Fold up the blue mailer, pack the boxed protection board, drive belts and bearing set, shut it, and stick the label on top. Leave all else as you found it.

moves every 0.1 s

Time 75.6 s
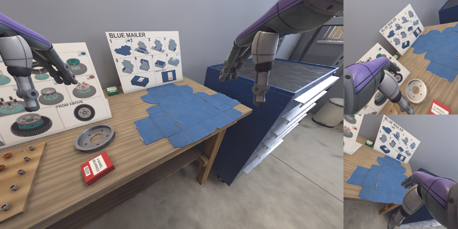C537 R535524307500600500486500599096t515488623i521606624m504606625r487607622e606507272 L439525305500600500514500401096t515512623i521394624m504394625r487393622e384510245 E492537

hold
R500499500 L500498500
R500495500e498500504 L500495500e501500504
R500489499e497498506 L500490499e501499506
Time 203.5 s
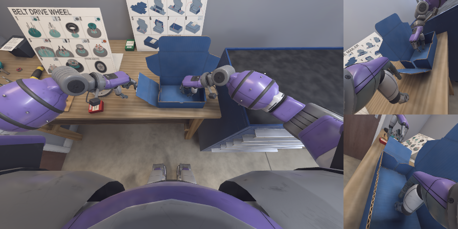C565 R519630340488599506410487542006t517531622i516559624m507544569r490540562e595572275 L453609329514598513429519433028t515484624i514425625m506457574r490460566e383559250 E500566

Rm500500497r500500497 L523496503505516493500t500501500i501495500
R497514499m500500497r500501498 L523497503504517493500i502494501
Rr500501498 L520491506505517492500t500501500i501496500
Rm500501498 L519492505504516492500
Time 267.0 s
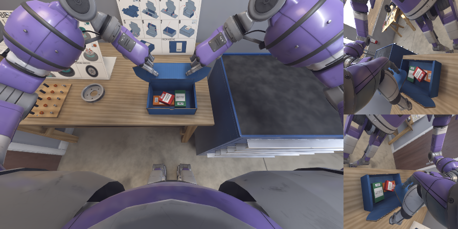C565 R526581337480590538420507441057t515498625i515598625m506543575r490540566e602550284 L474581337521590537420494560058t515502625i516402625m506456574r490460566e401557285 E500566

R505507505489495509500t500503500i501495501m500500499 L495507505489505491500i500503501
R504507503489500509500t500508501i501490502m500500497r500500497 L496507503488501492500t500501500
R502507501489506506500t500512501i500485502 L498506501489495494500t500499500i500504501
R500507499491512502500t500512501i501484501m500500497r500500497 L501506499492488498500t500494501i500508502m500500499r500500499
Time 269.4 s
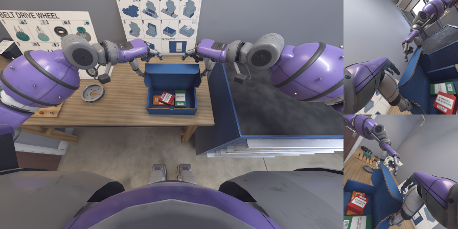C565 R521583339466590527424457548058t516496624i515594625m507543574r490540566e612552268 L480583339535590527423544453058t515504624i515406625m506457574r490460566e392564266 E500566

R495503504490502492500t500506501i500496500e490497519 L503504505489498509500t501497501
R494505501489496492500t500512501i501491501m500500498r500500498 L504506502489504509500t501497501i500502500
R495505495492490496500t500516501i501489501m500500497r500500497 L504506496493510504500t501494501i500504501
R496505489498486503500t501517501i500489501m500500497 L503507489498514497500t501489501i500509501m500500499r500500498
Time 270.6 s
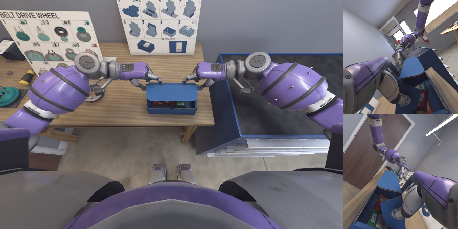C565 R519598326447585508416447507035t517511625i515580625m507544565r490541557e608564264 L481598326553584507416554495038t517491625i515419625m506456566r490460559e396573262 E500566

R499514491503487499500t498499500i500503500m500500502r500501502 L500515491503513501500t498500500m500500501r500499501
R499507496t498500500m500500504r500500503 Lt499500500i501499500m500500503r500500502
Rt498500500i500502500m500500504r500499504 Lt499500500i501498500m500500504r500500503
R499500499500499500500i500502500m500500503 L501501500m500500503r500500503
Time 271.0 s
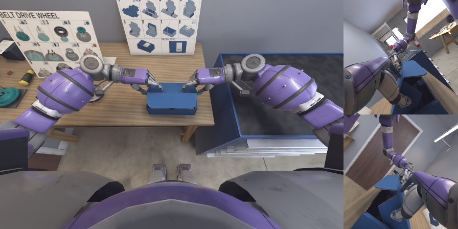C565 R520601323447585504415447496041t516508625i515582625m507544569r490541561e606566265 L481601323553585503415553505043t517494625i515417625m506456568r490459561e398574263 E500566

Rm500500503r500500503 Lm500500503
R498501500t499501500r500500502 Li500499500r500500502
Rm500500502 Lt498498500m500500502
Ri500501500r500500501
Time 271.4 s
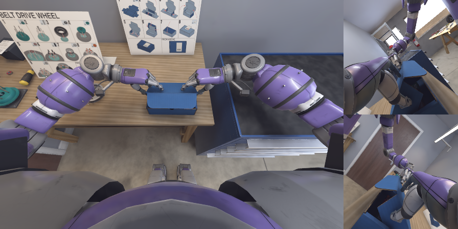C565 R520601323447585504415447495043t516506625i515584625m507544572r490541564e606566266 L481601323553585503415553505044t516495625i515416625m506456571r490459563e398574263 E500566

R499499500500501498500 L500499502501500502500t499499500i500499500r500501501
R499496497500504492500t499501500i500502500m500500501r500500501 L499492510501499509500t499500500i500497500m500500501
R498493495500507486500t499499500i500504500m500500502r500500502 L498485520501498515500t499500500i500496500m500500502r500500502
R498492494500508484500t500498500i501505500 L498484531501497518500t499503500i500492500r500500502
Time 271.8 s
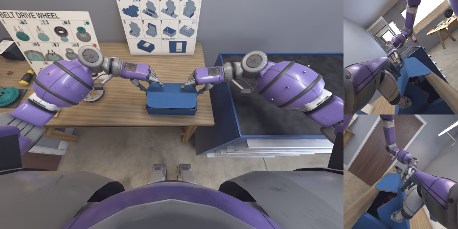C565 R520600322458590506409458500044t515506625i514586625m507544573r490541565e608562266 L480598328542591505409542505046t516496625i515413625m506457573r490460565e398570269 E500566

R499493494500508484500 L500491536500497518500t499502500i500495500
R499493495498508484500i501503500 L507497537500498517500
R498494495495509485500 L515503535499499517500t500498500i500502500
R497494496494510486500 L527513530498499515500t500496500i500504500r500500499
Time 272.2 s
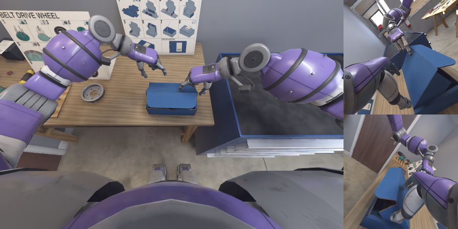C565 R520597320482598507403481513049t515504625i514591625m507544574r490541566e610555270 L482597343517599505401517502050t515498625i515409625m506456574r490460566e408564286 E500566

R496494496494510486500 L536522524497500512500t500499500i500502500r499500500
R496494497495511486500 L540528518497500510500t500499500i500502500
R496495497495511487500i501498501 L541530512498500507500t501493500i501507500m500500499r500500499e543500519
R496497497494511488500 L539533503500500504500t500499500i500502500m499500500r501500500
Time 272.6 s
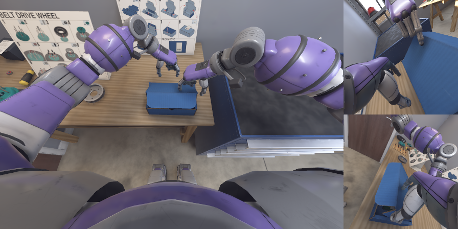C565 R519595318503600500405503530049t515504625i515591625m507544574r490541566e606553277 L498608352501600499400501502044t515494625i515413625m506456574r490460566e428563298 E500566

R496497497494512489500t500502500i500495500e487496518 L536533496t500493500i500506500m500500499r501500499
R496498497495514495500t500503500i500496500e493498509 L524526490t500502500i500497500m500500501r500500501
R496499497497517501500t500507500i500492500m500500498r500500498e499502500 L513517489
R497500497498517504500t500513500i501487500m500500497r500500497 L504509493
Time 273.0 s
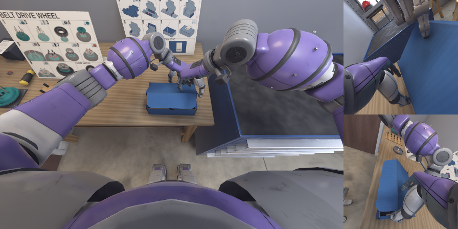C565 R518594317511599492412513546045t515506625i515588625m507544574r490541566e602553282 L509619349500600500400500502041t515491625i515415626m506456574r490460566e437567298 E500566

R496501497497518504500t500510500i501490500m500500497r500500497 Li500498500
R496501497497518504500t501513499i501487499m500500497r500500497 L500500500
R496502497498515503500t500497500i500502500m500500503r500499503
R498502498498509502500i500505500
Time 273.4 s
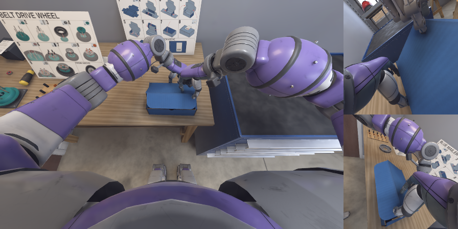C565 R516594316501599486429510570026t516519624i515576625m507544571r490540563e603555280 L509620348500600500400500502045t515494625i515412626m506456574r490460566e436568297 E500566

R499501499499503501500i500507500
Ri500504500
hold
R500501500501500501500t500501500
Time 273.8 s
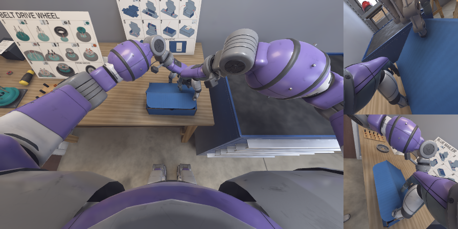C565 R515594315499599485431510571036t515512625i515583625m507544574r490540566e602556280 L509620348500600500400500502045t515494625i515412626m506456574r490460566e436568297 E500566

R500503498506500506500i500498500
R500504497511499510500i500497500
R501505497513499512500i500496500
R502506498514498512500
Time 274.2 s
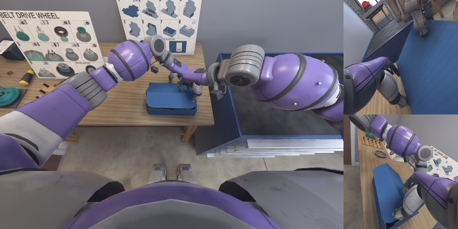C565 R515596315487599499430492571035t515513625i515581625m507544574r490540566e608557271 L509620348500600500400500502045t515494625i515412626m506456574r490460566e436568297 E500566

R502507499514496512500t500504500i501496500r500500499
R502507501513494511500t500508499i501493499m500500498r500501498
R502507504512492510500m500500497r500500497
R502508504511489509500t499509499i500494500m500500497r500500497 L500500500
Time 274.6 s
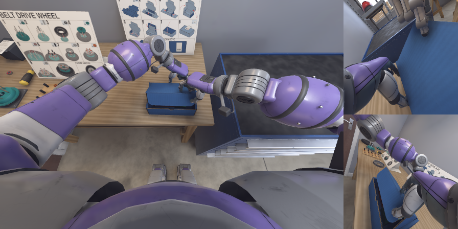C565 R515598316473595514429470563031t516515624i515578625m507544573r490540565e614556261 L509620348500600500400500502045t515494625i515412626m506456574r490460566e436568297 E500566

R502513500510488509500i500494500m500500497r500500497
R502517496510489508500t498508499m500500497
R501521493508493505500i501494499m500500497r500501498
R500521492504497501500i501495500m500500497r500501498
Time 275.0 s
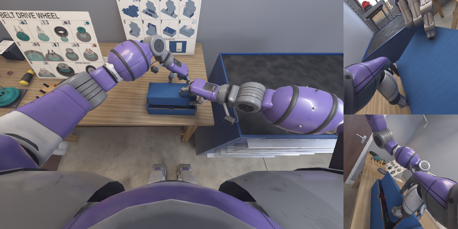C565 R515603315459588522424453546027t517518624i515575625m507544569r490540561e616554257 L509620348500600500400500502045t515494625i515412626m506456574r490460566e436568297 E500566

R499513495502499499500t498504500i500497500
R500505499t498503500i501498500m499500500
R500502500500500499500t498502500i501499500m500500502r500500501 Lt501501500
Ri501499500m500500503r500500502 Lt501501499
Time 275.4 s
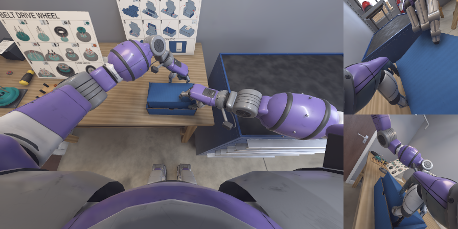C565 R515607313458588524424452544027t518518624i515576625m506544568r490541560e616556256 L509620348500600500400500502045t515494625i515412626m506456574r490460566e436568297 E500566

Rt497501500m500500503r500499503
Ri501499500 Lt500497500i500504500m500500499r500500499
R499501501499500498500t497501500m500500502r500500502 Lt500494501i500506500m500500497r500500497
R498500500495503493500t497500500i501500500m500500502r500500502 Lt500496501i500504500
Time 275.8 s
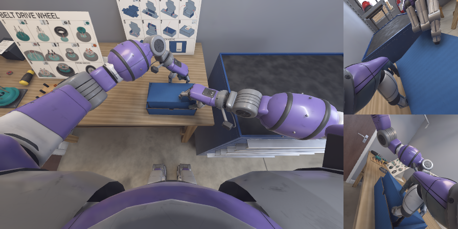C565 R515607313459588523424453545028t518517625i515577625m506544571r490541563e615556256 L509620348500600500400500502041t515492624i515415626m506456573r490460565e436568297 E500566

R498499499492506488500t497498500i500502500m500500503r500500502 Lt500499500i500501500m500500497r500500497
R498498498491508485500t497497500i500503500r500500502 Li500498500
R498498498490508485500t497497499i500503500m500500502r500500502 Lt500502500
R498500499490506486500t499497500i500503500 Li500498500r500500501
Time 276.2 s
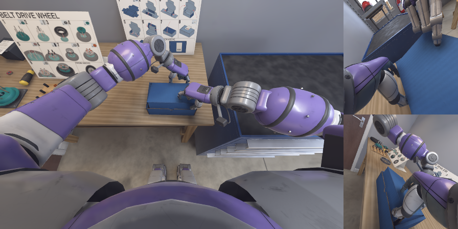C565 R515606312479597514422475558033t516514624i515580625m506544574r490541565e612561259 L509620348500600500400500502040t514491624i515415626m506456570r490460562e436568297 E500566

R499501499491503486500t499497500i500503500 Lm500500501
R500505499491497486500 Lt501501500i500498500
R501509499491491486500t500497500i500502500 L497496501m500500502r500500501
R501515500492487487500t500498500e487496524 L487480505500500499500
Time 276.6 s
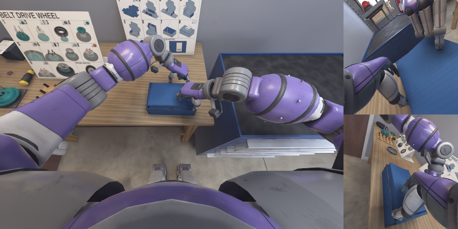C565 R516608311497600502419496558037t515512625i515584625m506544574r490541566e606563269 L509620348500600500400500502042t515492625i515414626m506456571r490460563e436568297 E500566

R501517501494487490500e489498519 L476464509500500498500t500501500r500500501
R500511501496492494500i501498501e493500511 L468458506500499498500t500502500i500499500m500500502r500500502
R500505499498498498500 L468465500499498498500
Ri501498501 L480477499500498498500
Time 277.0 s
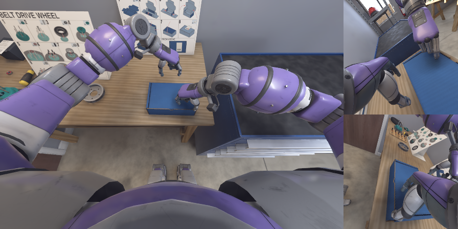C565 R516613311509599496412510546040t515510624i514585626m506544574r490541566e603562274 L497603351503600501400503500044t515494625i515413626m506457574r490460565e425562297 E500566

hold
Ri502497500
hold
hold
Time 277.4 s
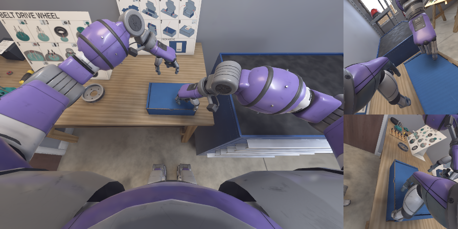C565 R516613311509600496412510546040t515510624i515585626m506544574r490541566e603562274 L495602350504600500400504499045t515494625i515413626m506456574r490460566e423562297 E500566

R501500499i501496500 L498499500499499500500t500501500
R503490499 L490496498498493497500t500499500i500502500
R507478499500500500500t500498500i501499500 L481494497497487493500t500494500i500506500m500500498r500500498
R515473497502500504500i500503500 L476493496496485492500t500501500i501500500m500500501r500500501
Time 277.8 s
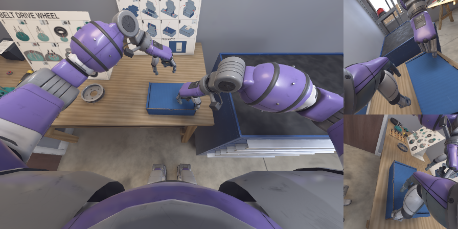C565 R518608310509599495412510546038t515510624i516582625m506544574r490541566e604560274 L491600349509600498401509489042t515493625i515415626m506456574r490460565e418563293 E500566

R523477494504501507500t500498500i499504500 L477493495496485492500t500495500i500505500m500500499r500500499
R529480493505501509500t500497500i499504500 L478493495496485492500t500501500i500498500m500500501r500500501
R529483493504500509500 L477494496496484492500t500499500i500499500
R518490496502500505500 L476494497496484492500i500498500
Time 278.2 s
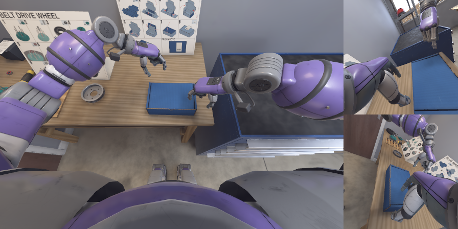C565 R529599308497600502412496547044t515507625i515587626m506544574r490541566e617548261 L481597348521598496408519465040t515491625i515415626m506456574r490460566e406565284 E500566

Ri500501500 L476495497496485491500t500499500i500501500
R500500501500500500500 L472496498498485491500t500498500i500504500
L469496498500486491500t500499500i500501500
L466495498502487490500t500498500i500502500e475495468
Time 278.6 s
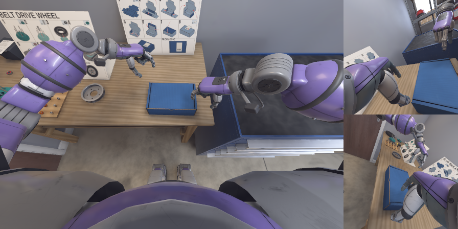C565 R530598308496600503412495547045t515506624i515587626m506544574r490541566e618547259 L470595347535594500422529445038t515490625i515418626m506456574r490460566e397565272 E500566

L461496499504487489500t500493499i500506499m500500498r500500498
L460497501505487489500t500501500i500501500m500500501r500500501
L459499501505486488500t500495500i500506500m500500499r500500499
L461499501505487489500t500501500i500498500m500500501r500500501
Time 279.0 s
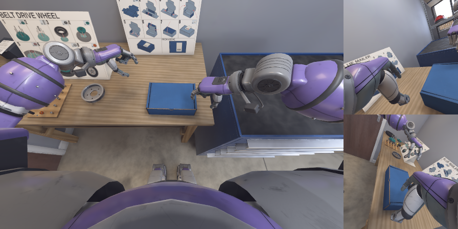C565 R530598308496600503412495547045t515506624i515587626m506544574r490541566e618547259 L453592347549586515441545433034t515487625i515421625m506457574r490460566e388564257 E500566

L461499501505487489500t500499500i500499500
L460498502505487489500i500498500
L460498502505487489500t500499500i500501500
L461499502505487489500t500495500i500506500m500500499r500500499
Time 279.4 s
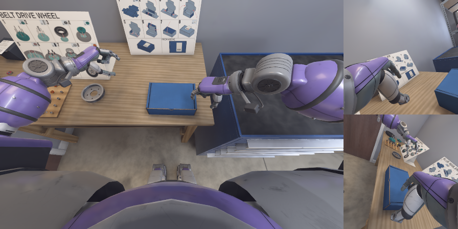C565 R530598308496600503412495547045t515506624i515587626m506544574r490541566e618547259 L436591349558575532463559428033t515486625i515420625m506457574r490460566e386567245 E500566

L461500501505487489500t500498500i500502500m500500501r500500501e508515480
L461499501505487489500t500496500i500504500m500500499r500500499
L464499501504488489500t500501500i500499500m500500501r500500501
L478500501503492493500t500501500
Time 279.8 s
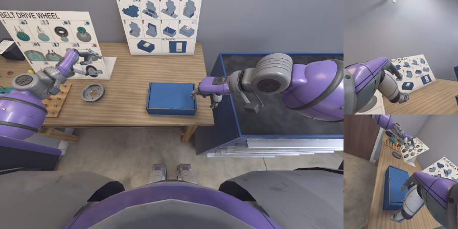C565 R530598308496600503412495547045t515506624i515587626m506544574r490541566e618547259 L419590350562562548488568428027t515483625i515424625m506457574r490460566e391574238 E500566

Li500498500
L500500500
hold
hold
B500501500
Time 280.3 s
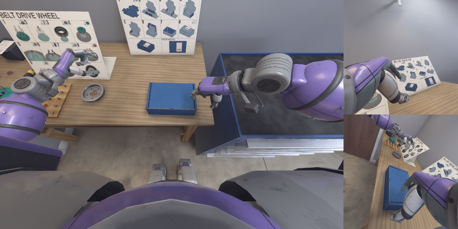C565 R530598308496600503412495547045t515506624i515587626m506544574r490541566e618547259 L417590350562560551491569428030t515484625i515423625m506457575r490460567e392575237 E500566

B501503500
B501506500
B501508500
B502510500
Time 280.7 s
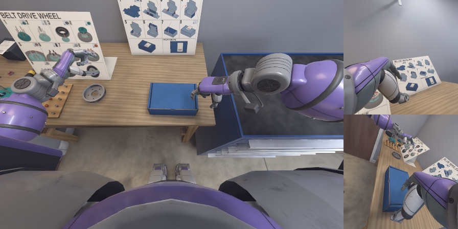C565 R530598308496600502412495547045t515506624i515587626m506544574r490541566e617547259 L417590350562560551491569428030t515484625i515423625m506457575r490460567e391575237 E500566

L500500500 B503512500
B503513500
B503515500
B503518499
